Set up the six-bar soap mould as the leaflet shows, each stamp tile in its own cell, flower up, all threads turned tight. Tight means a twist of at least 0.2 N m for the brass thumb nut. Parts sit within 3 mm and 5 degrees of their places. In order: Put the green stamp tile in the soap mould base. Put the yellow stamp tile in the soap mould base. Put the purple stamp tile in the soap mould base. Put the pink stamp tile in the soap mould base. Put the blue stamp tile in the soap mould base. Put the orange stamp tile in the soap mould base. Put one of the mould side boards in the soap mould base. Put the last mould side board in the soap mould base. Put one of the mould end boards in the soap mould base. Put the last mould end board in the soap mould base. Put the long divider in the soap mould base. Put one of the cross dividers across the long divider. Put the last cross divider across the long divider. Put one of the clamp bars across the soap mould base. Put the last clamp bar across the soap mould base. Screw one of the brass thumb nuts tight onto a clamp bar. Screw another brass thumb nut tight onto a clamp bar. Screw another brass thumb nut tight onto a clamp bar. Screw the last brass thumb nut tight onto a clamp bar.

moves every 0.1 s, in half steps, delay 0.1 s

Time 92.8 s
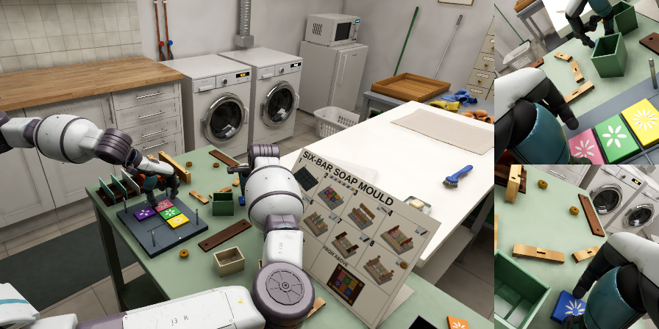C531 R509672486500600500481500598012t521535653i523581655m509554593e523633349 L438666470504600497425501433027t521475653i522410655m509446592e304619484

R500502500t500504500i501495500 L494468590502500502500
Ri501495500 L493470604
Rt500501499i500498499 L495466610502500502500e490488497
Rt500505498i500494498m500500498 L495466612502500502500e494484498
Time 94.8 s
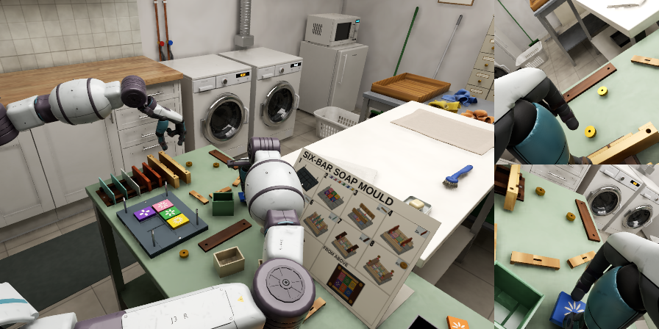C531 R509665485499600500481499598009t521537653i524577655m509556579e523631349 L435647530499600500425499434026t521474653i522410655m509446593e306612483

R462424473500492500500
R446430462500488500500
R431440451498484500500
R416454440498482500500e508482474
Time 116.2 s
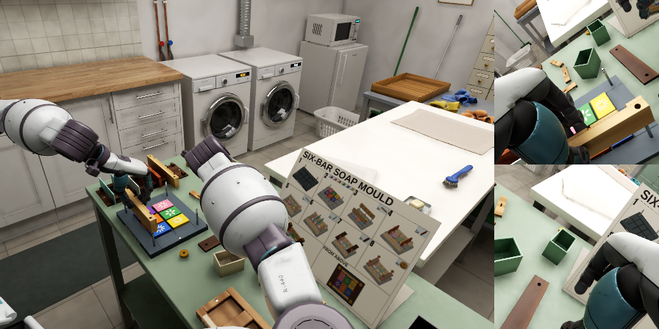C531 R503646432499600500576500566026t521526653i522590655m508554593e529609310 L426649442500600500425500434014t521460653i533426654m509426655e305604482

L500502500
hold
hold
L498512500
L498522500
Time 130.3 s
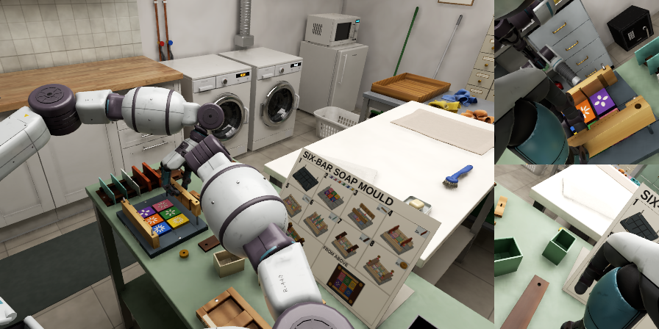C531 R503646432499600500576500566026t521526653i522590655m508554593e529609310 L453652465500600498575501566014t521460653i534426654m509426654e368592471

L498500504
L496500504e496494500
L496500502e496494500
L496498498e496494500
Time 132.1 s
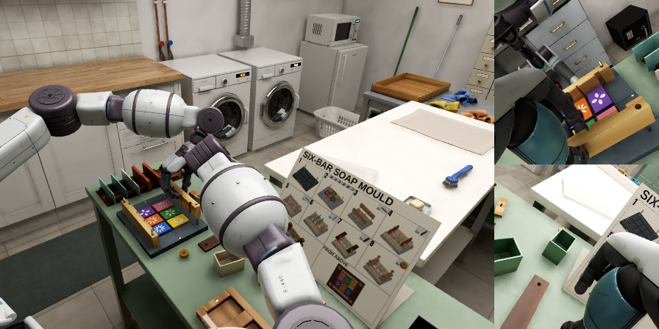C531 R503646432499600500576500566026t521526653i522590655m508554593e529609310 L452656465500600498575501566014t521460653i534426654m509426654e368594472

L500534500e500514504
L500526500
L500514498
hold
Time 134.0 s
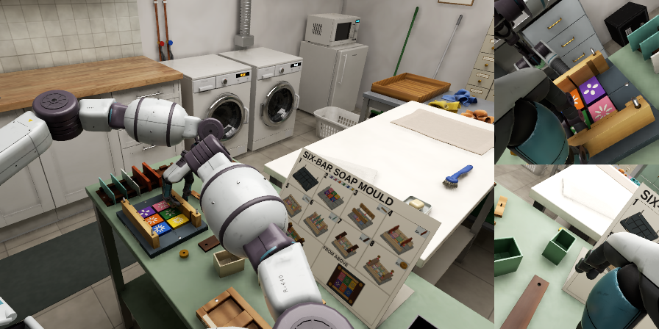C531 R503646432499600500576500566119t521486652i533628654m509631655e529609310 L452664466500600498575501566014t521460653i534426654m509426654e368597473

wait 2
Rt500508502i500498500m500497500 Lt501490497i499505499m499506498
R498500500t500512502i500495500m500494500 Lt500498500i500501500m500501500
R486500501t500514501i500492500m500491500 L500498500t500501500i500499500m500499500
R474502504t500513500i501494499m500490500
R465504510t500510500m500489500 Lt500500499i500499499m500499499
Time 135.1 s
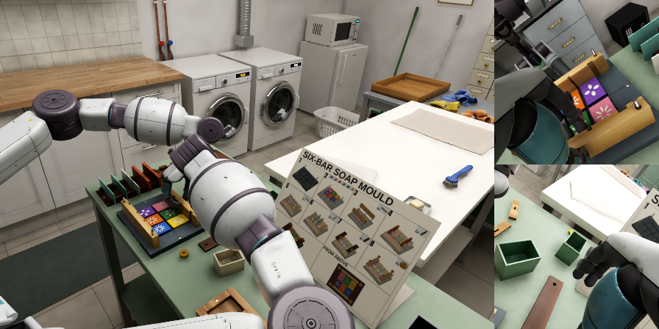C531 R493647436499600500575500566081t522510653i533613655m509611654e529607318 L452662466500600498575501566020t521463653i534423654m509423654e368596472

R441508550t500509500i500490500m500489500 L449448547500462500500t500501500e433476518
R440504556t500508500i500489500m500489500 L430450568500448500500e408478524
R440506556t500508500i500489500m500489500 L419458577498440500500e392486525
R442506556t500508500i500489500m500488500 L415462579498438500500e386488521
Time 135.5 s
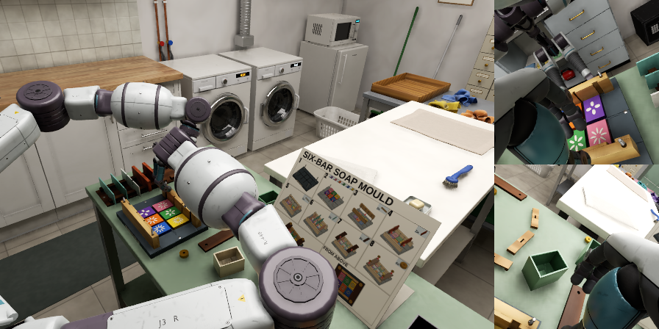C531 R481649447499600500576500566057t521522653i534600655m509597655e525605334 L443651475500600499556501583028t521466653i534418654m509418654e354591476

R444506559t500509500i500489500m500488500 L417462579500438502500e391486513
R446506559t500509500i500489500m500489500 L415466579500438502500e391492509
R446508559t500509500i500489500m500495500 L415470581500438500500e389502507
R446506559t500503500i500494500m500495500 L413478581500436500500e387524509
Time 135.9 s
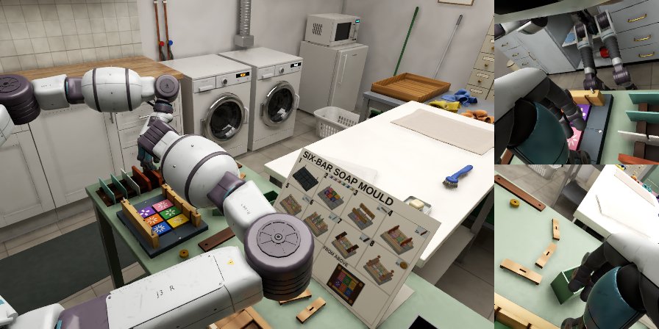C531 R468650460499600500576501565032t521532653i534586655m509583655e519603352 L424643492500600499511501599027t521466653i534418654m509418654e330589479

R446506559t500503500i500495500 L413484583500436500500
R444506559t500502499i500498499 L411494582500436500500e390538499
R446506559t500508498i500495499m500496499 L413500583500434500500e396532493
R446506559t500501500i500499500m500499500e456494565 L413508583500434500500e398540489
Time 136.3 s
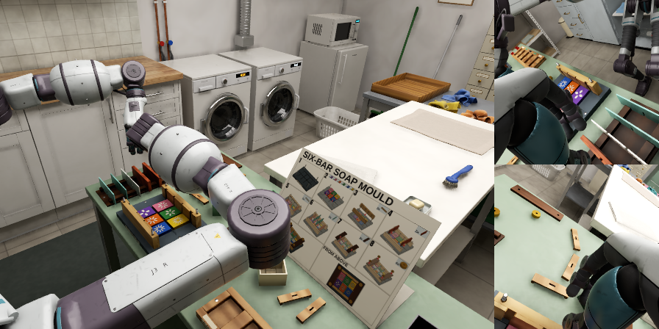C531 R455651474499600500576501566020t522537653i534578654m509578655e509603372 L402640512500600499457501590027t521466653i534418654m509418654e301596480

R446506559t500504499i500498500m500498499e454496563 L413512581502436498500
R446504559t500498501i500501500m500502500e452498561 L413520581502436500500
R446506557i500501500e450498559 L415520581502436500500
R446506557 L421518575502440498500
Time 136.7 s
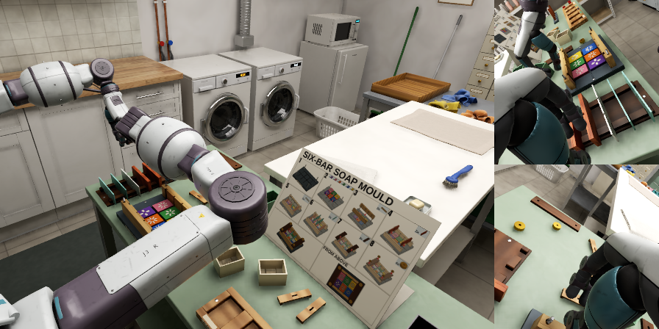C531 R443653487499600500576501565016t522540653i534576654m509577654e498602385 L383643530499600499419500559027t521466653i534418654m509418654e282602476

R446508557 L428518565502448500500
R446506559 L447514551502460500500
R448506557e443498550 L468508534502474500500
R450506553 L485504517502488500500
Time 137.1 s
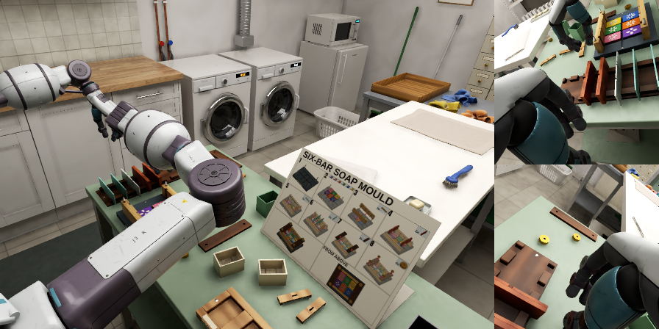C531 R433654499499600499576501565019t522539653i534577654m509578654e489603395 L370646542500600499404500529027t521466653i534418654m509418654e273605473

R455504547
R461506542 L502500500502500500500
R468504536
R474502528
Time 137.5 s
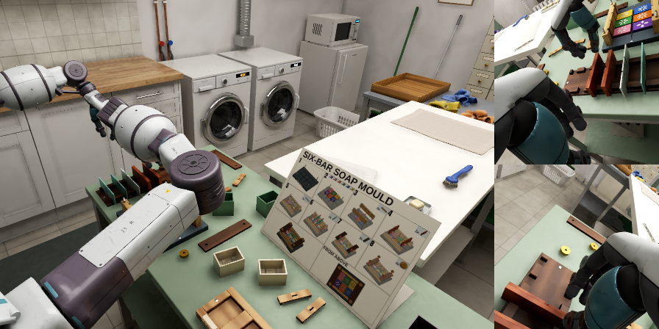C531 R423655509499600499576501565019t522539653i534578654m509578654e477604404 L368647544500600499403500523027t521466653i534418654m509418654e272605472

R481502521e477498515
R489502511e488496507
Re498496502 Le498494498
R500498500
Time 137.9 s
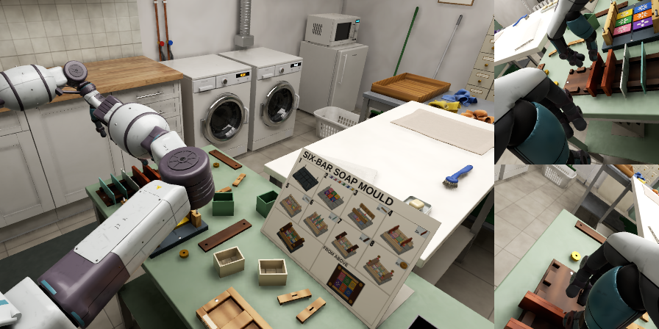C531 R418656514499600500576501565019t522539653i534578654m509578654e472604408 L368647545500600499403500523027t521466653i534418654m509418654e272606472

hold
hold
hold
hold
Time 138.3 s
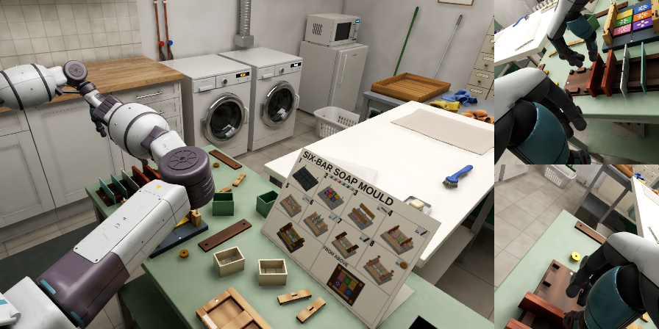C531 R418656514499600500576500566019t522539653i534578654m509578654e472604408 L368647545500600500403500523027t521466653i534418654m509418654e272605472

L498500500
hold
hold
hold
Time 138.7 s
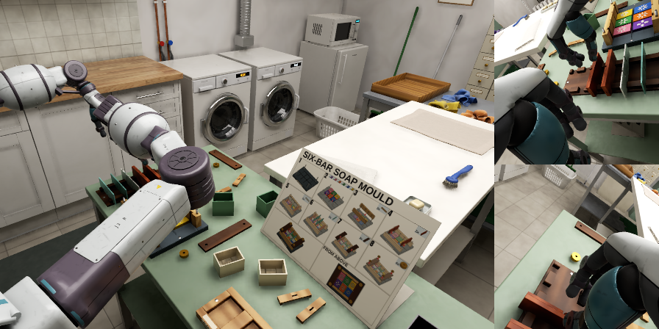C531 R418655514499600500576500566019t522539653i534578654m509578654e472604408 L368647545500600500403500523027t521466653i534418654m509418654e271605472

R500524500
R500548500t500502500i500499500m500499500
R500556500t500505500i500496500m500496500
R500546500t500505500i500495500
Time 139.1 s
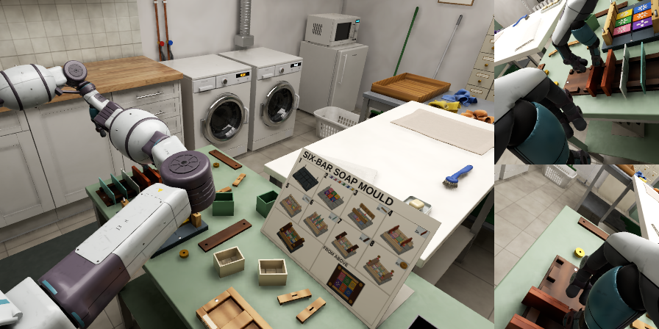C531 R418663514499600500576501566016t522540653i534576655m509577654e472608408 L368647545500600500403500523027t521466653i534418654m509418654e271605472

R500526500t500505500i500495500m500495500
Rt500505500i500495500m500495500 L500500500
Rt500499500i500499500m500495500
Rt500501500i500499500m500500499
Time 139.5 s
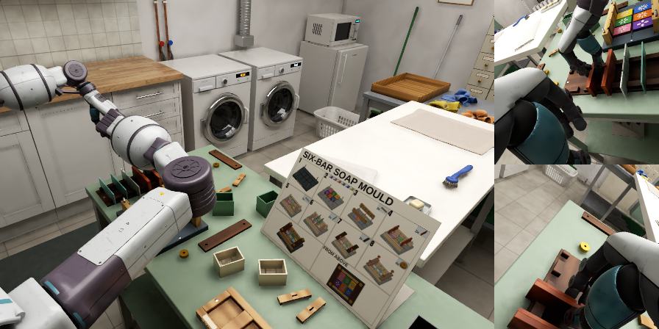C531 R418667514499600500576500565008t522543654i534572655m509572655e473610409 L368647545500600500403500523027t521466653i534418654m509418654e271605472

Rt500509497i499497498m500498498
Rt501516495i499493498m499496498
Rt502519493i498492497m499493497
Rt502517494i498491497
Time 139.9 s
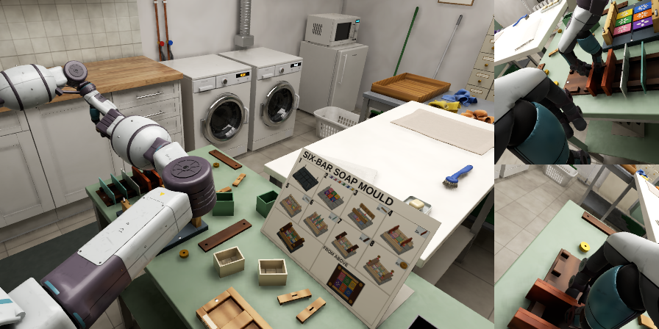C531 R418667514499600500576500566006t521545653i534572655m509572654e473610409 L368647545500600500403500523027t521466653i534418654m509418654e271605472

R500496500m500492497
R500480498500498500500e500484498
R505460492500496500500e507474492
R514442473500484500500e536468470
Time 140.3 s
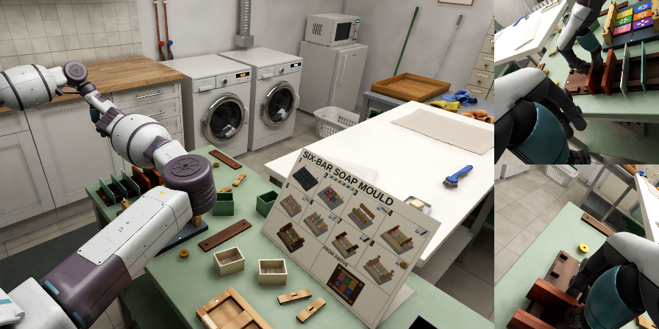C531 R419664514499600500575500566006t522546653i533572655m509572654e473609408 L368647545500600499403500523027t521466653i534418654m509418654e271605472

R525432448500468500500e565466448
R537432424500454500500e595472420
R546440409500446502500e608484403
R550446401498442502500e609492391
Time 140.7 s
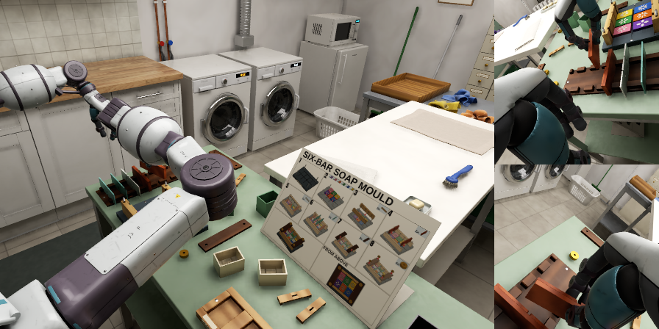C531 R426648499500600501550499586006t521546653i533572655m510572654e492601392 L368647545500600500403500523027t521466653i534418654m509418654e272605472

R551454397498440502500e604504384
R551460397498436502500e596514380
R551472393498434502500e588528377
R553484391498434502500e578542379
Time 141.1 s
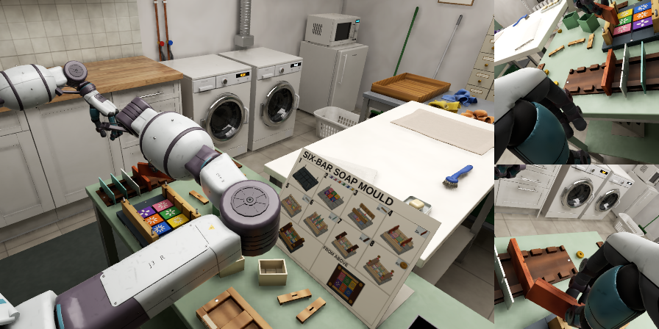C531 R435641479500600501511499599006t521546653i533572655m510572654e508602373 L368647545500600500403500523027t521466653i534418654m509418654e271605472

R555500389496434502500e568550380
R555512391496434502500e556550383
R553522393496436504500e545552389
R548526403498442504500
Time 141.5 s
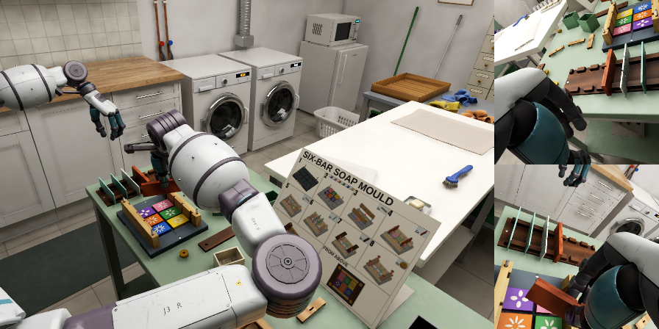C531 R446641455501600501463499593006t521546653i533572655m510572654e523612347 L368647545500600500403500523027t521466653i534418654m509418654e271605472

R541532416498448502500
R528534446496466502500
R514534475496484502500
R505524492
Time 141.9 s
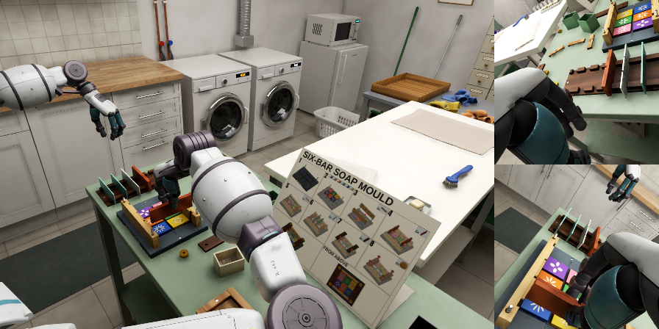C531 R454648440499600501436499577006t521546653i533572655m510572654e529622329 L368647544500600500403500523027t521466653i534418654m509418654e271605472

R500508498498498500500
hold
R500500500498500500500
hold
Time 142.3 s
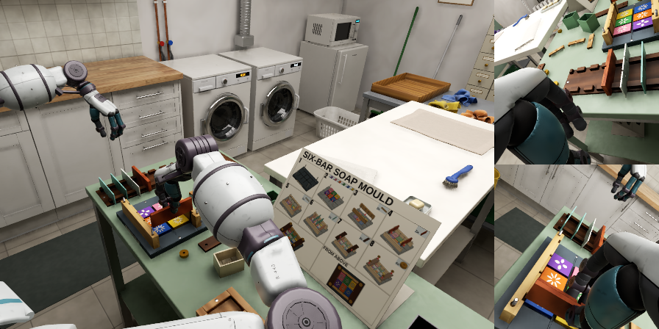C531 R454650439499600500435499576006t521546653i533572655m510572654e529624328 L368647545500600500403500523027t521466653i534418654m509418654e271605472

R500504498504498504500
R502508498507496508500
R504510498505498508500
R502512498
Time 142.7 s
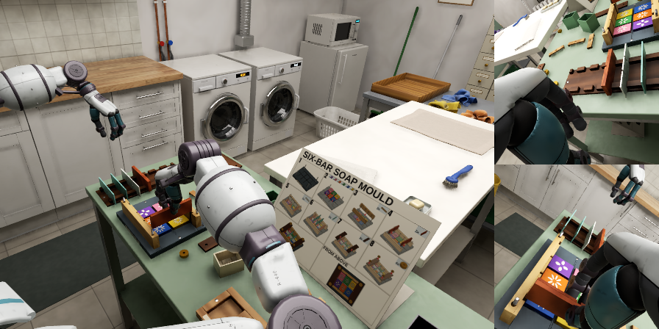C531 R454651439496600503434495575006t521546653i533572655m510572654e529626326 L368647545500600500403500523027t521466653i534418654m509418654e271605472

R498512500
R498512502
R500512502e500496498
R502512500e500498496
